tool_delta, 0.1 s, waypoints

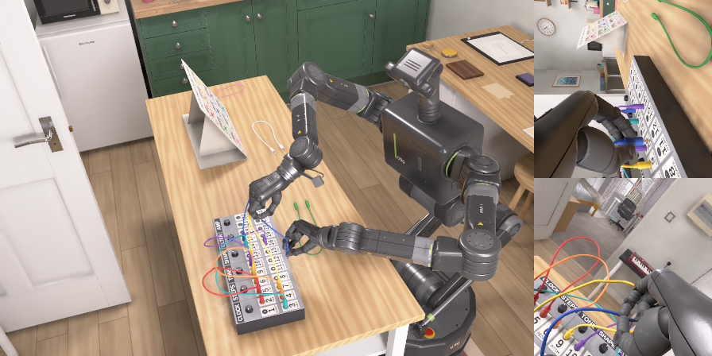R -84 983 1033, -29 94 -16, -83 -33 -45, 0, tips 17 40 107, 19 51 108, 7 45 63, -10 43 56, -22 42 51. L -7 1091 1016, -73 68 -7, 23 15 -96, 4, tips 15 -36 124, 24 -55 125, 6 -55 125, -10 -42 56, -22 -42 51. Base. Camera 1213, -4 63 78, 100 6 0

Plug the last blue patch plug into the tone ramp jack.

R487550535500500500500t504521485i505481485m500500500r499499501l500500500 L476501540500499500496t502488496i498508497m500504498r500500500l501501501 B500500500
